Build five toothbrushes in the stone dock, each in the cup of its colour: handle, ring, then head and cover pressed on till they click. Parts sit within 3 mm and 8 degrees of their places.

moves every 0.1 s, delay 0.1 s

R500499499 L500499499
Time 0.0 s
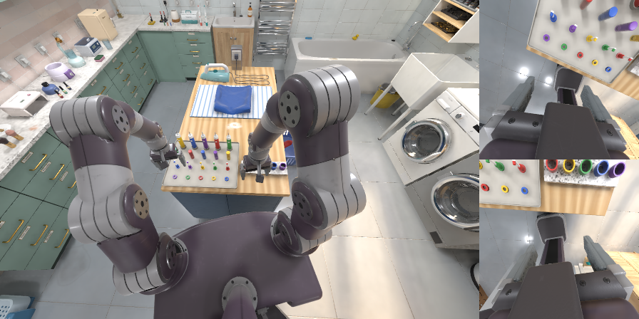C557 R513660332500600501598500520094e525542300 L421666347500600501598500520094e431556303

B500500497
B501500490
B502500479
B503501468
B504501457
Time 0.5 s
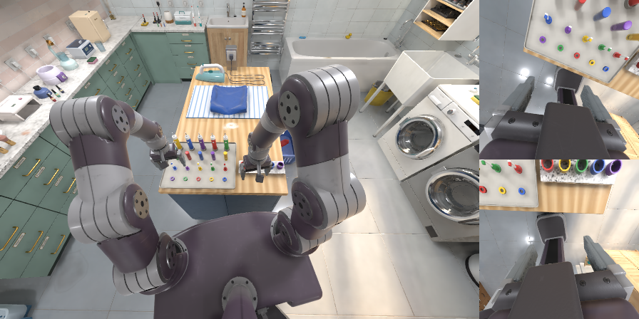C557 R513660332500600501598500520094e525542300 L421666347500600501598500520094e431556303

B506501448
L501499499 B507500440
B507501433
B507501427
B508501422
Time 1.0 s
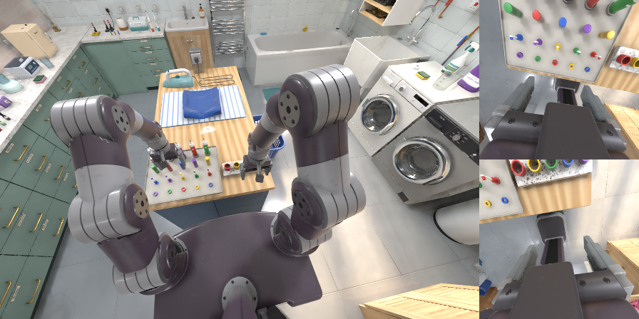C557 R513660332500600500598500520094e524542300 L421666347500600500598500520094e430556301

B508500419
B508501418
B508501418
B508501420
B508500422
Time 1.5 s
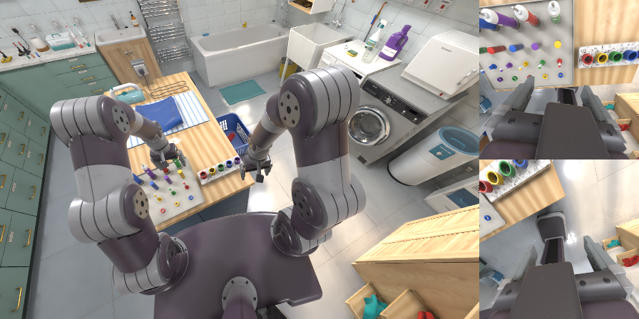C557 R513660332500600500598500520094e524542300 L421666347500600500598500520094e430556301

B508501427
B507501434
B506501440
B505500448
B504500458
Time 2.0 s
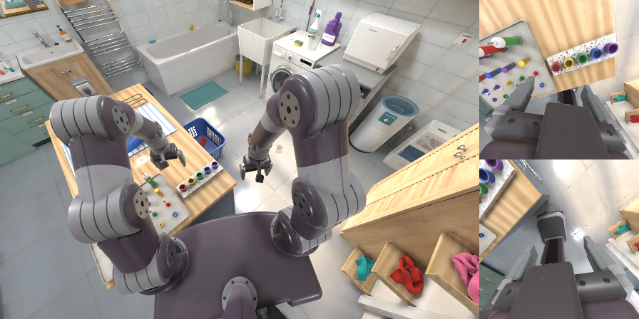C557 R513660332500600500598500520094e524542299 L421666347500600500598500520094e430556301

B503501467
B502501478
B501500489
hold
hold
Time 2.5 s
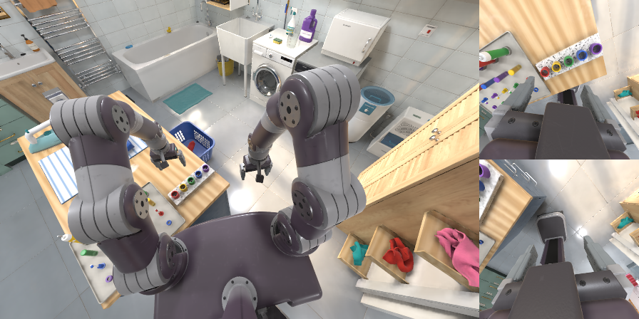C557 R513660332500600501598500520094e525542299 L421666347500600501598500520094e431556303

L488496492500500500460
L474493485500498500460
L462496479500494500460
L455502475500490500487
L452506473500489500500
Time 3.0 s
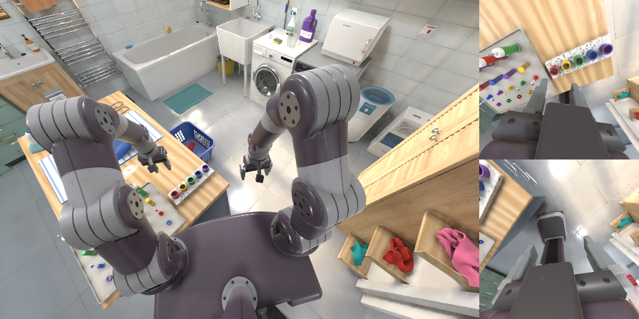C557 R513660332500600501598500520094e525542300 L409665341500600501597499525042e426554300

L452507473500489501500
L452509473499490501500
L452510473499490501500
L453510474500491501500
L453510474500491501500
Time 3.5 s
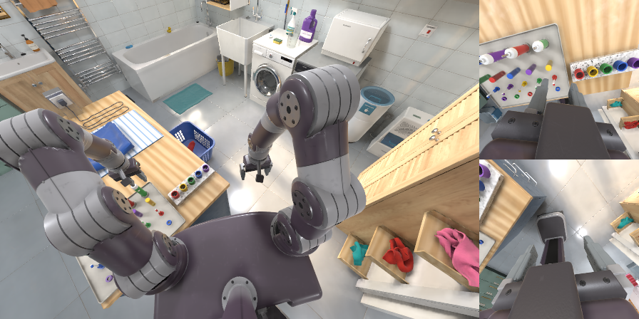C557 R513660332500600501598500520094e526542300 L383669328501600500590499543042e411557294

L452511473500490501500
L453512473499490501500
L453512474499490501500
L453512474500490501500
L453512474500488501500
